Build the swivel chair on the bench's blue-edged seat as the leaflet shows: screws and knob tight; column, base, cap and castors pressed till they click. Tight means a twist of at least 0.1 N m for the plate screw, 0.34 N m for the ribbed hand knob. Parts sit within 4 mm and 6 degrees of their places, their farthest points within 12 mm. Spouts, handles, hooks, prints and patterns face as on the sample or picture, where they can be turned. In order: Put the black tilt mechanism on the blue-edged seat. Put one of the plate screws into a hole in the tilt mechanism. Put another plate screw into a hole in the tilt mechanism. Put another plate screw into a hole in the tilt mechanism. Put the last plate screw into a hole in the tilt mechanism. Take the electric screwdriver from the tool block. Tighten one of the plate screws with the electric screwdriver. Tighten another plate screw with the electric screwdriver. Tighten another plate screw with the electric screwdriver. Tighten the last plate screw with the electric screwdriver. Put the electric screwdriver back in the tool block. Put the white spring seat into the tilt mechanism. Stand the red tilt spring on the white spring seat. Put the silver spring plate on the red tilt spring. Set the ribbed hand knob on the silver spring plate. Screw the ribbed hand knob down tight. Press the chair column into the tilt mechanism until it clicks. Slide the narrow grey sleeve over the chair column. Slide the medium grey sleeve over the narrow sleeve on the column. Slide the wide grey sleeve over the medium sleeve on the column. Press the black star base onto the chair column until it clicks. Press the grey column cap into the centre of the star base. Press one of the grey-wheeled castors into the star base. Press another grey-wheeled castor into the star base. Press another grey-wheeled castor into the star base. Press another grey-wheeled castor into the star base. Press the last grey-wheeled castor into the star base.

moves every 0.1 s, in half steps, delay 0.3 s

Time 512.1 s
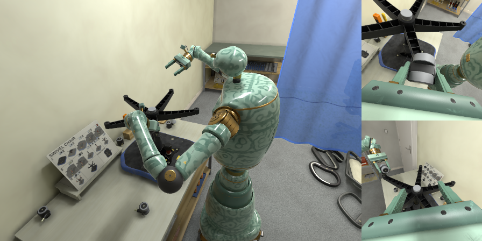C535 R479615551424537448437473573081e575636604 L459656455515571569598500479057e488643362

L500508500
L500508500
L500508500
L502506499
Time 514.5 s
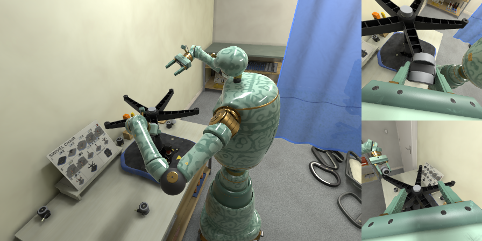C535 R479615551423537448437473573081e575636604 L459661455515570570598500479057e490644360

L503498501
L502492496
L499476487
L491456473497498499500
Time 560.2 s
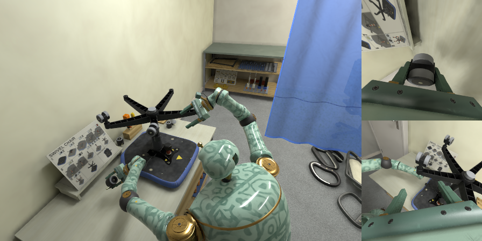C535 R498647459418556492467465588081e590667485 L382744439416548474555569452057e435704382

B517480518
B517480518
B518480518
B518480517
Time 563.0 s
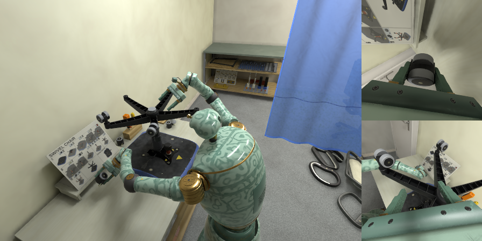C535 R469647500425556466441465573081e548667554 L365744444429548449567569472057e434704407

B509489510
B509490509
B509490508
B508491508
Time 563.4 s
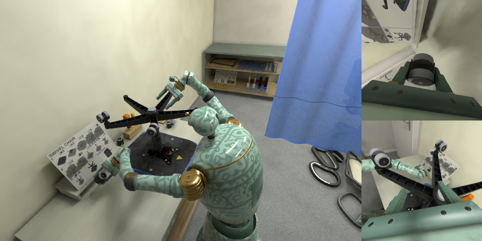C535 R466647504426556463439465571081e543667560 L364744444431548447568569474057e433704409

B508491508
B507492507
B507493507
B506493506
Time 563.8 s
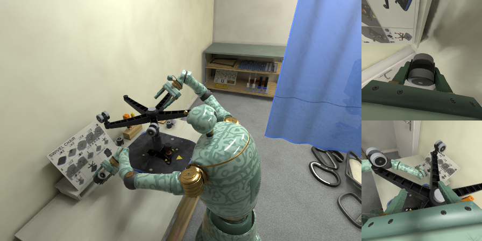C535 R462647507427556462437465569081e538667565 L362744444432548445569569476057e433704411

B506493506
B505494506
B505494505
B504495504
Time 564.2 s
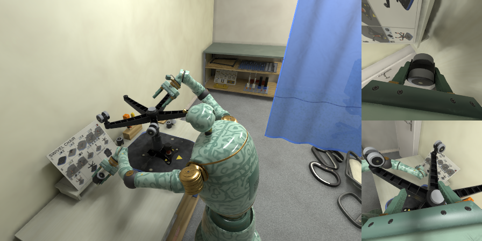C535 R460647508428556460435465568081e534667569 L361744444433548443569569477057e432704413

B504496504
B504496504
B503496503
B502497502
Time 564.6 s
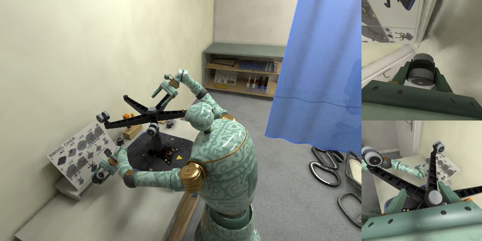C535 R458647510428556459434465567081e532667571 L361744444434548442569569478057e432704414

B502498502
B502498502
hold
B501499501
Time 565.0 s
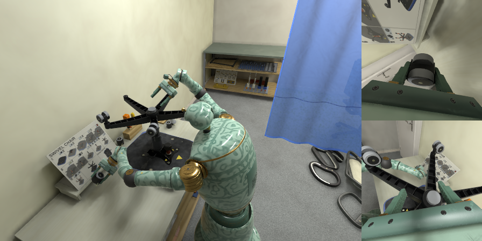C535 R457647511429556458434465566081e530667573 L360744444435548442570569479057e432704415

hold
B499498501
B498496503
B496492506
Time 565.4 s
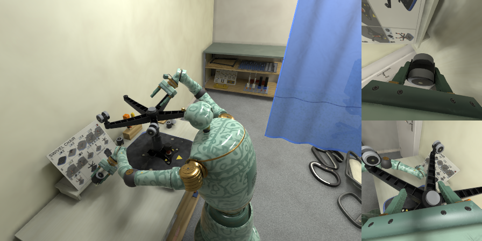C535 R457647511429556458433465566081e529667574 L360744444435548442570569479057e432704415

B494489508
B493486510
B492483512
B490480515
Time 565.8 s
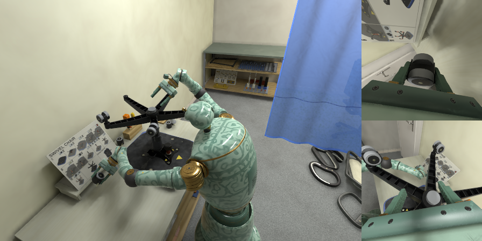C535 R457647511429556457433465565081e529667575 L361744443435548441570569480057e433704415

B488477517
B487474520
B486471521
B484468523
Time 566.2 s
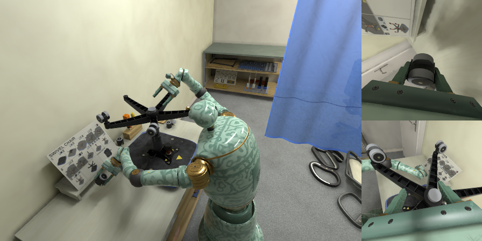C535 R461648512431556455431465563081e531667578 L367744441438548439571569482057e441704415

B483465525
B482462528
B481460529
B479458531
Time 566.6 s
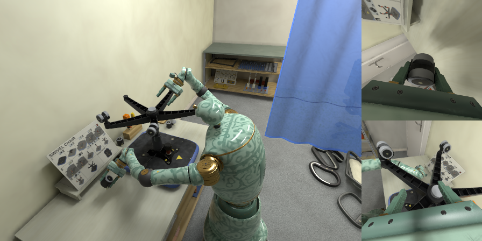C535 R468648513434556451427465558081e533667583 L378745436441548435571569487057e453704415

B479456532
B478454534
B477452535
B476450536
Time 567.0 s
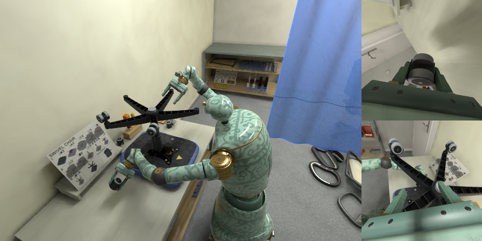C535 R476647516438556445422465552081e536667591 L394744431447548430572569493057e471704416

B475448538
B474446539
B474444540
B474444541
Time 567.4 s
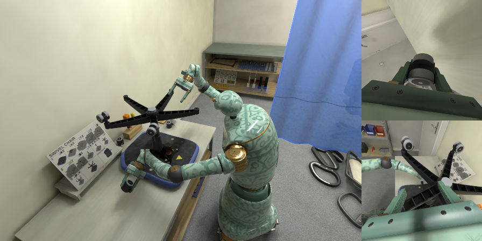C535 R487647520444556439417465543081e538667601 L414744427455548425573569501057e491704420

B473443542
B473442542
B472440543
B472440543
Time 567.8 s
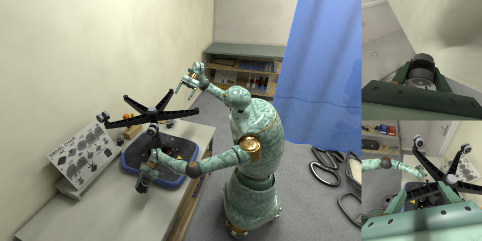C535 R498647526452556433413465533081e539667612 L437744425464548420572569509057e514704427

B472440544
B472440543
B472440543
B472440544
